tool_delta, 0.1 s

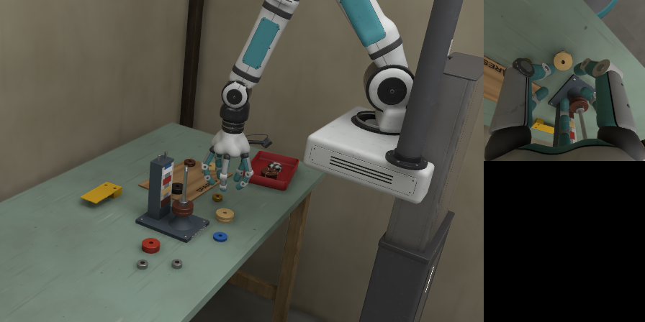R 37 665 1342, 0 100 -1, -71 0 -71, 61, tips 0 -39 147, 36 -12 146, 23 31 146, -22 31 146, -37 -12 147. Camera 789, 5 41 91, 99 -12 0

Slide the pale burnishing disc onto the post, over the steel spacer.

R501494545500500500501t500500500i500500500m500500500r500500500l500500500
